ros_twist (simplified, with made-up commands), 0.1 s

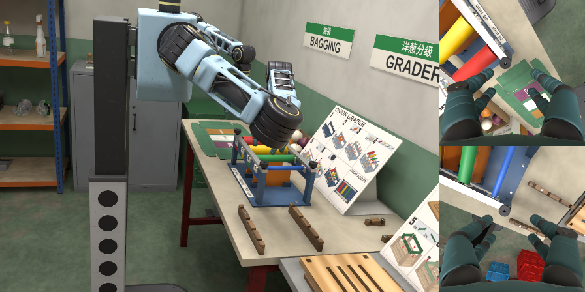R 363 -114 222, 1 0 -100, 46 -89 0, 58, tips 19 -38 131, 19 37 131, -19 37 131, -19 -37 131. L 356 249 222, 0 0 -100, -80 59 -1, 58, tips 19 38 131, 19 -37 131, -19 -37 131, -19 37 131. Base. Camera -47 -1169 620, 22 91 -35, 97 -20 10

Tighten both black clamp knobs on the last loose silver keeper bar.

right_twist: {linear: {x: -0.037, y: -0.112, z: 0.121}, angular: {x: 0.00, y: 0.00, z: 0.00}}
right_gripper: {position: 0.060}
right_thumb: {thumb_x: 0.000, thumb_y: 0.000, thumb_z: 0.000}
right_index: {index_x: 0.000, index_y: 0.000, index_z: 0.000}
right_middle: {middle_x: 0.000, middle_y: 0.000, middle_z: 0.000}
right_ring: {ring_x: 0.000, ring_y: 0.000, ring_z: 0.000}
left_twist: {linear: {x: -0.033, y: 0.110, z: 0.120}, angular: {x: 0.00, y: 0.00, z: 0.00}}
left_gripper: {position: 0.060}
left_thumb: {thumb_x: 0.000, thumb_y: 0.000, thumb_z: 0.000}
left_index: {index_x: 0.000, index_y: 0.000, index_z: 0.000}
left_middle: {middle_x: 0.000, middle_y: 0.000, middle_z: 0.000}
left_ring: {ring_x: 0.000, ring_y: 0.000, ring_z: 0.000}
cmd_vel: {linear: {x: 0.000, y: 0.000}, angular: {z: 0.00}}
